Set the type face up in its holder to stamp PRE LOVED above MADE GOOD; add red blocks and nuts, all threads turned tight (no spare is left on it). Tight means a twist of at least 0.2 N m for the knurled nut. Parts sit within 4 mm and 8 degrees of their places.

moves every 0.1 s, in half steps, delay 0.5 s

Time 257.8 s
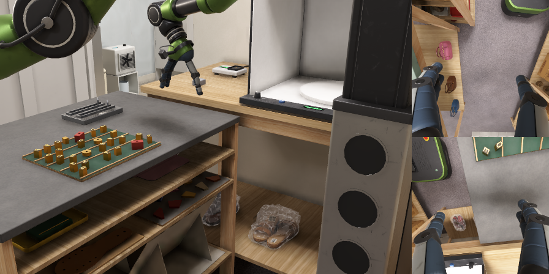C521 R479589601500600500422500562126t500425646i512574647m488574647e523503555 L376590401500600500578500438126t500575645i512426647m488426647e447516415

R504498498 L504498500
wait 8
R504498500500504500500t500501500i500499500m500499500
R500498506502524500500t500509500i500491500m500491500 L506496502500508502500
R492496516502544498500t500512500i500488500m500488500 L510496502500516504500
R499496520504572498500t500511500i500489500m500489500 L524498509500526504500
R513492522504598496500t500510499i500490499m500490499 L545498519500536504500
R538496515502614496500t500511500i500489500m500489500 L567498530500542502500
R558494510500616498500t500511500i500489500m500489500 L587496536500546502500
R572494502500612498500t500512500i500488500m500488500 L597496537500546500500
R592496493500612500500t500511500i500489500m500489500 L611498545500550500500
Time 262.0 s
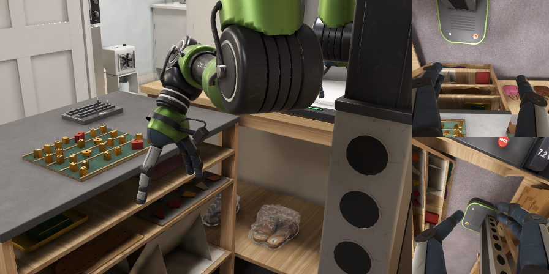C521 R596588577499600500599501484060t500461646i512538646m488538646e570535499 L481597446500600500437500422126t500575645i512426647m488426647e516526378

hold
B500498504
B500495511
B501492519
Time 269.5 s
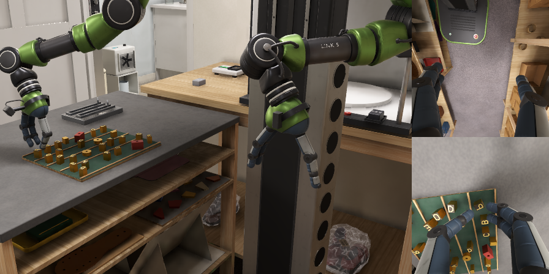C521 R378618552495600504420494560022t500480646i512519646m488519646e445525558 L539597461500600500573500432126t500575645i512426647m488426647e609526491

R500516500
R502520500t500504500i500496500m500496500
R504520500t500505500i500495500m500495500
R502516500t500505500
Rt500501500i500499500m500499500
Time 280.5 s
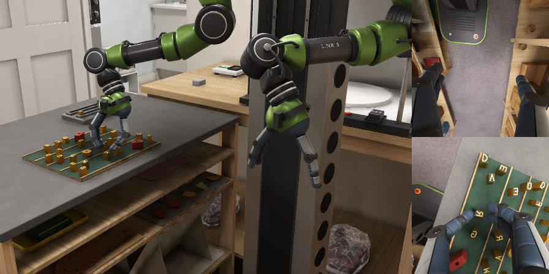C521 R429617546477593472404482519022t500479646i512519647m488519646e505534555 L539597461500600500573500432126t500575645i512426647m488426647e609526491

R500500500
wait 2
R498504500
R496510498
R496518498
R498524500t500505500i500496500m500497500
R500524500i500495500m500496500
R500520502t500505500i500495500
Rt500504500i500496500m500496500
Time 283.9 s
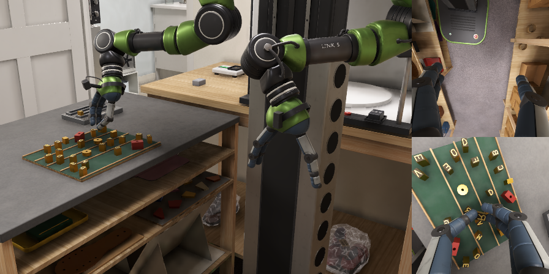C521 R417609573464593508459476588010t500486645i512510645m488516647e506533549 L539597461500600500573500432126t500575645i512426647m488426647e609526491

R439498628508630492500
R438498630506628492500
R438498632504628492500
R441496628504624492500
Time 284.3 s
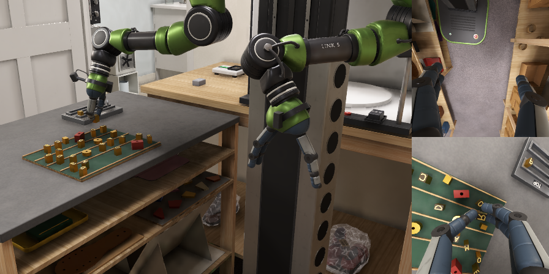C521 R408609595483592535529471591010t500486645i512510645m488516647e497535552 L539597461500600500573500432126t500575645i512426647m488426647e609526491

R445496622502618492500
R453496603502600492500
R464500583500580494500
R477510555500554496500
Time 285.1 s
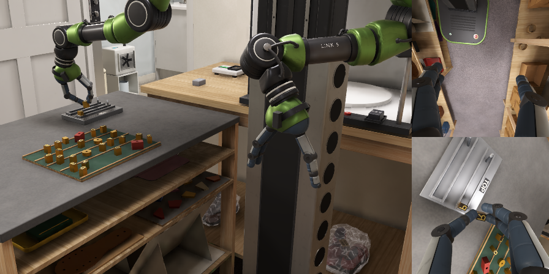C521 R391609636541589520591461490010t500486645i512510645m488516647e454527579 L539597462500600500573500432126t500575645i512426647m488426647e609526491

hold
hold
hold
hold
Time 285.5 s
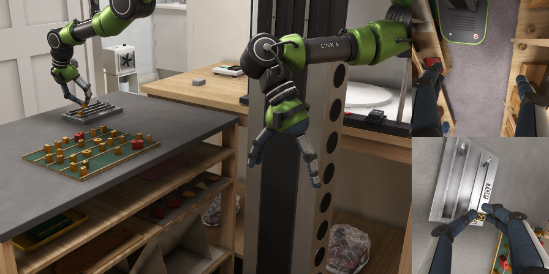C521 R389613640544589514589459477010t500486645i512510645m488516647e446522584 L539597461500600500573500432126t500575645i512426647m488426647e609526491

hold
R502498500500502500500
hold
R502498500
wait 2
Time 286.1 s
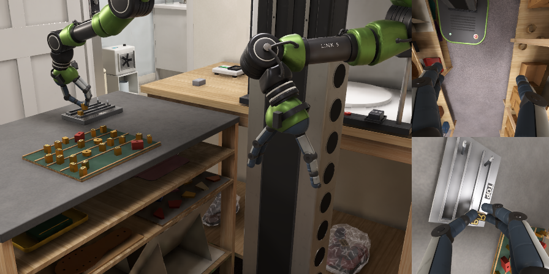C521 R389614640544589514589460477010t500486645i512510645m488516647e446521585 L539597461500600500573500432126t500575645i512426647m488426647e609526491

hold
hold
R504496498
hold
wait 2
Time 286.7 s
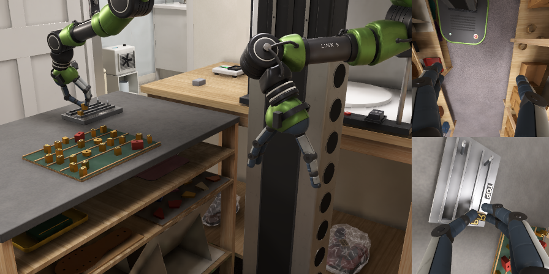C521 R389614640544589513588460477010t500486645i512510645m488516647e446521585 L539597461500600500573500432126t500575645i512426647m488426647e609526491

R498498502496498498500
R494498504492496496500
R494506504
R498516502
R502518500
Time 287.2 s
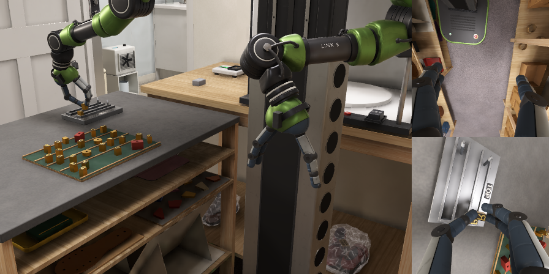C521 R389613640544589513588460477010t500486645i512510645m488516647e446521585 L539597461500600500573500432126t500575645i512426647m488426647e609526491

R502516500
R500510500
R500508500
R498504502502500502500
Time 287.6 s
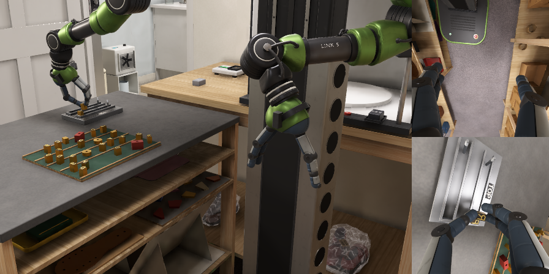C521 R388615640546588511588457480010t500486645i512510645m488516647e442518588 L539597462500600500573500432126t500575645i512426647m488426647e609526491

R498504502504500506500
R502504498508500514500
R508504494515500522500
R510502490519500527500
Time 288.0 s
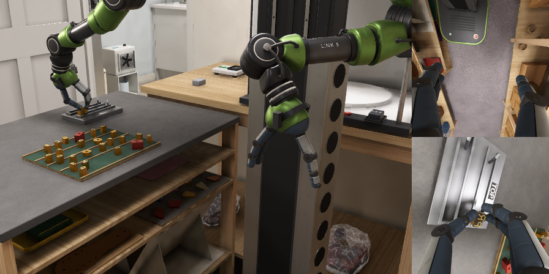C521 R388617640545588511588457480010t500486645i512510645m488516647e440516589 L539597461500600500573500432126t500575645i512426647m488426647e609526491

R510502488519500527500
R508504490515500520500
R504504492508500512500
R502504496504500506500
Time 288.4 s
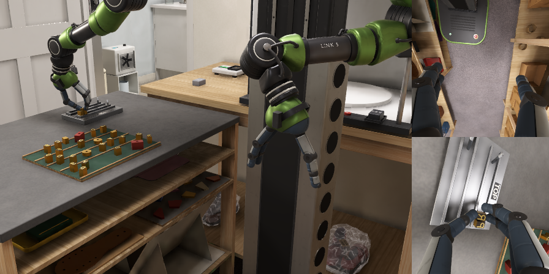C521 R388619640538591516591466477010t500486645i512510645m488516647e445520586 L539597462500600500573500432126t500575645i512426647m488426647e609526491

hold
hold
R504500498
hold
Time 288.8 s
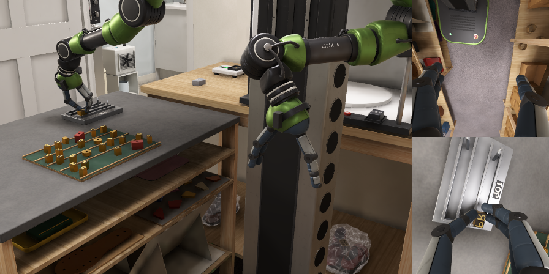C521 R388619639528593523594478475009t500487645i512510645m488516647e455527579 L539597461500600500573500432126t500575645i512426647m488426647e609526491

hold
hold
hold
hold
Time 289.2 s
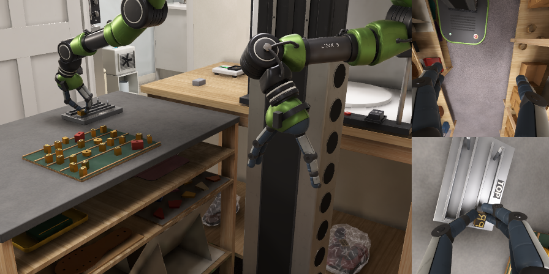C521 R388619639527593524595479475009t500487645i512510645m488516647e456527578 L539597461500600500573500432126t500575645i512426647m488426647e609526491

Rt500501500m500497499
Rt500501500m500499500
Rt500498500i500502500m500502500
Rt500497500i500503500m500503500
Rt500495500i500505500m500504499
hold
Rt500495501m500501500
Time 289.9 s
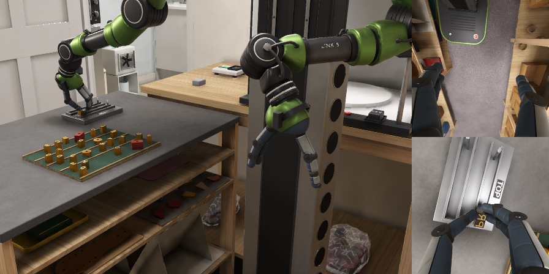C521 R388619639527593524595479475009t500487645i512510645m488516647e456528578 L539597461500600500573500432126t500575645i512426647m488426647e609526491

Ri500503500
Ri500503500m500499500
Rt500499500i500503501
R502498500t500499500
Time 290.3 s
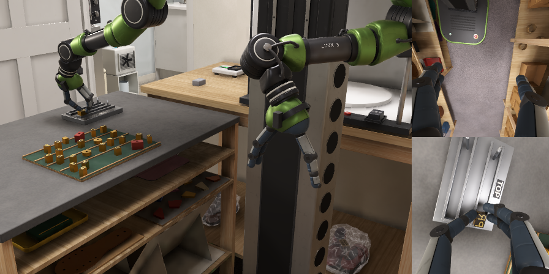C521 R389620639527593523594479475018t500483645i512515645m488520646e456528578 L539597461500600500573500432126t500575645i512426647m488426647e609526491

Ri500502501
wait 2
R502488500
R502476500
R502460498498498502500
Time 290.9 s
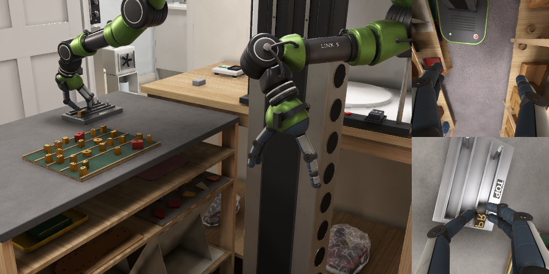C521 R389619639527593523594479475022t500480645i512519646m488520647e456527578 L539597461500600500573500432126t500575645i512426647m488426647e609526491

R502452496498496502500
R504460490498484504500
R507476480498468502500
R511490462496444502500
R515496446494422502500
R518498429492400500500
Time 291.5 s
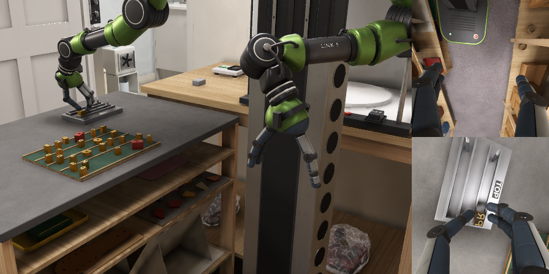C521 R389616639527594523595479476022t500480645i512519647m488520647e458529577 L539597461500600500573500432126t500575645i512426647m488426647e609526491

R520498419490384500500
R520498411492372498500
R518498409492366498500
R518498409492364496500
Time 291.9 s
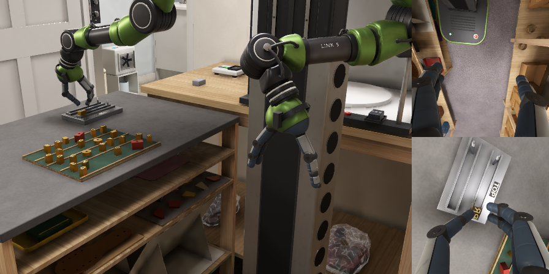C521 R390612633518594527598480503022t500480645i512519647m488520647e466532572 L539597462500600500573500432126t500575645i512426647m488426647e609526491

R518498409492362494500
R520500409494360492500
R520500409498360492500
R520500411500360492500
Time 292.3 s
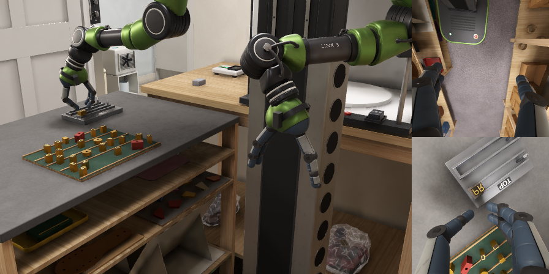C521 R393611619499596529572480566022t500480645i512519647m488520647e474534567 L539597461500600500573500432126t500575645i512426647m488426647e609526491

R520500411502360490500
R518500411504360492500
R518500409506360492500
R518500409506362494500
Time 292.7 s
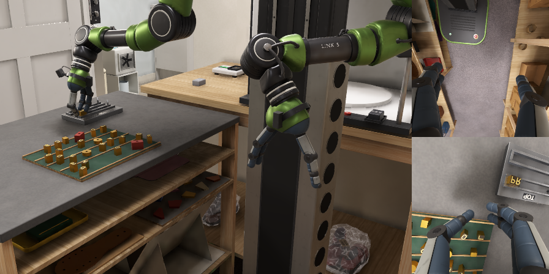C521 R395611606484597520511482598022t500480645i512519647m488520647e476534565 L539597461500600500573500432126t500575645i512426647m488426647e609526491

R520498409506362494500
R520498409506362494500
R518498409506362494500
R517498407508364494500
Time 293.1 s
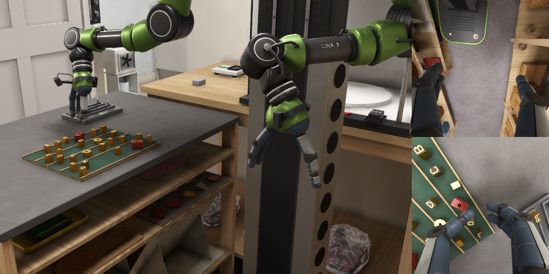C521 R397611590477597505436481574022t500480645i512519647m488520647e474534563 L539597461500600500573500432126t500575645i512426647m488426647e609526491

R517498407510364494500
R519500407510364496500
R519498407512364498500
R520498411510370500500
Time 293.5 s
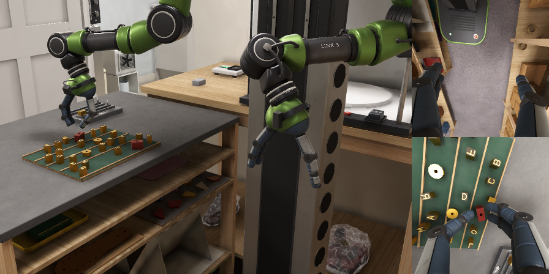C521 R400612575482598492402482504022t500480645i512519647m488520647e475535560 L539597461500600500573500432126t500575645i512426647m488426647e609526491

R520500415510378502500
R516502428508396504500
R514510442506416504500
R509520462504444504500
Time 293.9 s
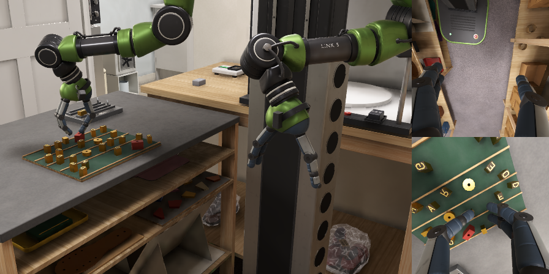C521 R404611557495599488436488424022t500480645i512519647m488520647e479535557 L539597461500600500573500432126t500575645i512426647m488426647e609526491

R507532478502466502500
R504532490500484502500
R502524496
R500512500
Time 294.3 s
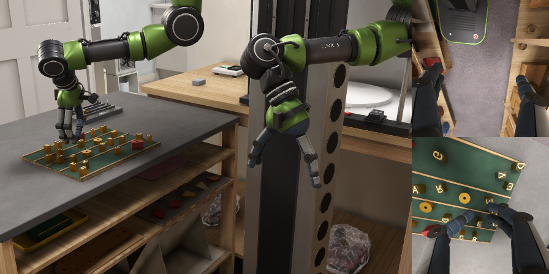C521 R406612544501600493495493400022t500480645i512519647m488520647e485536556 L539597461500600500573500432126t500575645i512426647m488426647e609526491

hold
hold
R502500502
hold
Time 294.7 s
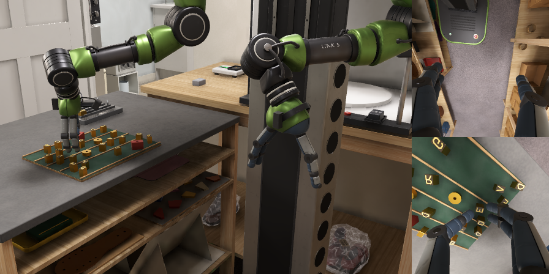C521 R407617541501600494510494401022t500480645i512519647m488520647e486536557 L539597461500600500573500432126t500575645i512426647m488426647e609526491

hold
hold
hold
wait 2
R500500502
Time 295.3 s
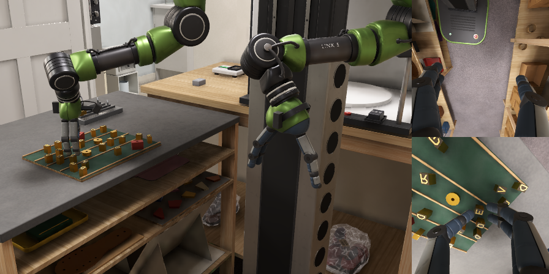C521 R407618541501600494510494401022t500480645i512519647m488520647e486536557 L539597461500600500573500432126t500575645i512426647m488426647e609526491

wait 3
R502504500
R502508500502500500500
R502516500
R500522500t500504500i500496500m500496500
R500522500i500495500m500495500
R500518500t500504500i500495500m500495500
R502510502t500504500i500495500m500495500
Rt500502499i500498499m500498499
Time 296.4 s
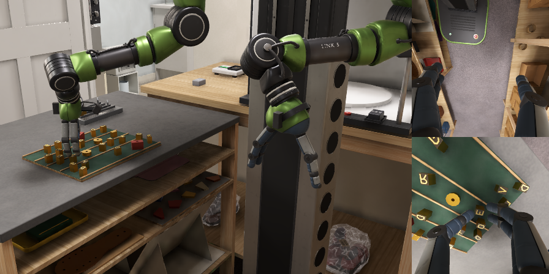C521 R407619541501600494510494401022t500480645i512519647m488520647e485536556 L539597461500600500573500432126t500575645i512426647m488426647e609526491

Rt500504499i500498499m500497499
Rt500503499
R502500500t500504499i500498500m500496499
hold
